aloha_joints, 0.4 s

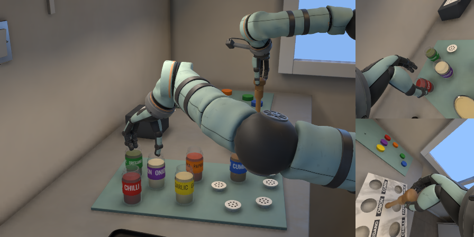R joints 132 49 -111 67 144 -132 167, 624 -255 194, -1 0 -100, 7 -100 0, 30, tips 12 18 104, 20 61 105, 5 61 105. L joints 107 63 -79 76 101 -76 62, 697 240 137, 0 0 -100, -100 0 0, 55, tips 12 -5 104, 20 -73 106, 5 -73 105. Torso joints 157. Base. Camera 162 933 530, 51 -79 -35, -84 -54 -1
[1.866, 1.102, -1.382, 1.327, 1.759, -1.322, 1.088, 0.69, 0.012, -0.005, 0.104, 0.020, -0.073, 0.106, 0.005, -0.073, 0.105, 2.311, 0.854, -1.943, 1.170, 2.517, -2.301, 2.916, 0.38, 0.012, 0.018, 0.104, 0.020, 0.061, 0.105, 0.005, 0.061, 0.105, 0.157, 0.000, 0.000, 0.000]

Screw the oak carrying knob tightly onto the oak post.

[1.866, 1.102, -1.382, 1.328, 1.759, -1.323, 1.090, 0.68, 0.012, -0.005, 0.104, 0.020, -0.073, 0.105, 0.005, -0.074, 0.105, 2.291, 0.915, -1.872, 1.260, 2.402, -2.251, 2.806, 0.43, 0.012, 0.015, 0.104, 0.020, 0.063, 0.105, 0.005, 0.063, 0.105, 0.157, 0.000, 0.000, 0.000]
